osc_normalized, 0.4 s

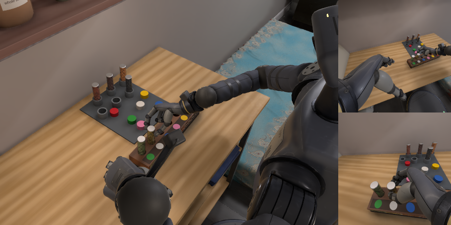R 507 -29 108, 15 68 -72, 97 -23 -2, 27, tips 16 26 124, 24 68 125, 6 67 125, -10 43 57, -22 41 52. L 334 286 363, -12 -50 -86, -99 10 8, 96, tips 15 12 123, 21 -106 124, 4 -106 125, -13 -107 122, -28 -104 102. Base. Camera 144 569 907, 32 -63 -71, -87 -50 5

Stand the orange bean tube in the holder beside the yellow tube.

[0.048, -0.157, 0.103, -0.001, 0.001, -0.014, 0.19, -0.001, -0.033, 0.000, 0.000, 0.027, 0.000, 0.000, 0.032, 0.000, 0.001, 0.004, 0.021, 0.001, -0.008, 0.030, 0.000, 0.000, 0.000, 0.000, 0.000, 0.000, -1.00, 0.000, 0.000, 0.000, 0.000, 0.000, 0.000, 0.000, 0.000, 0.000, 0.000, 0.000, 0.000, 0.000, 0.000, 0.000, 0.000, 0.000, 0.000]
